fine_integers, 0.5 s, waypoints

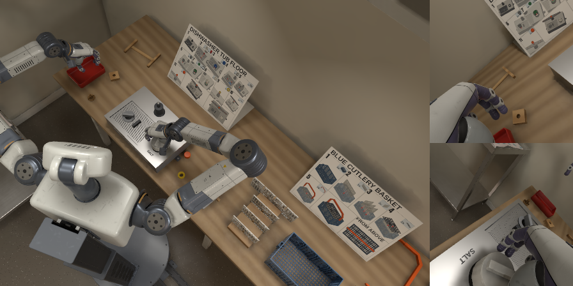R 398 -59 120, 0 0 -100, 14 99 0, 68, tips 15 5 124, 24 88 125, 6 88 125, -10 40 66, -21 39 59. L 577 328 219, 0 0 -100, -88 47 0, 46, tips 15 -16 124, 24 -78 125, 6 -77 125, -10 -40 66, -21 -39 59. Base. Camera -139 -394 1478, 41 7 -91, 34 -94 8
39756,-5914,12009,2150,31296,-46,6763,1470,544,12410,2403,8796,12540,605,8818,12499,-984,3992,6593,-2141,3937,5914,57710,32793,21864,16195,-26878,-8,4637,1548,-1604,12417,2373,-7757,12508,602,-7724,12493,-960,-4040,6557,-2147,-3921,5945,0,0,0

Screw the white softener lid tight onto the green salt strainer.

39705,-5781,12004,-5614,30855,-63,6788,1482,485,12410,2401,8791,12539,606,8800,12496,-990,3988,6562,-2135,3964,5927,57652,32939,21796,16093,-26950,-7,4608,1535,-1615,12418,2374,-7739,12506,576,-7785,12523,-962,-4039,6565,-2098,-3944,5848,-22,-29,-6
